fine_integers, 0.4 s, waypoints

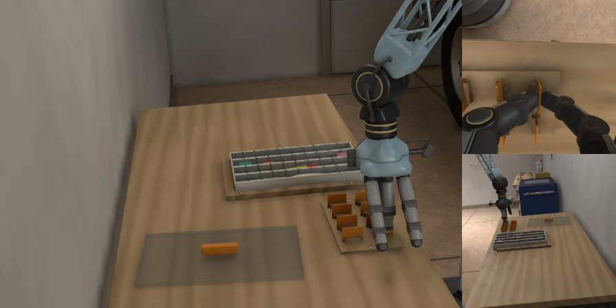R 544 214 45, 4 9 -100, 40 91 10, 0, tips 0 -12 176, 30 125 157, 0 11 179, -30 119 162. Camera 1320 1208 723, -39 -84 -38, -89 45 -7
54445,21413,4511,6415,30541,1481,0,0,-1183,17628,3034,12465,15683,0,1054,17877,-3034,11902,16192

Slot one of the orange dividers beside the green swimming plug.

54523,20637,7713,6936,30413,1467,0,0,-710,17394,3034,11462,16501,0,320,17535,-3034,11582,16446
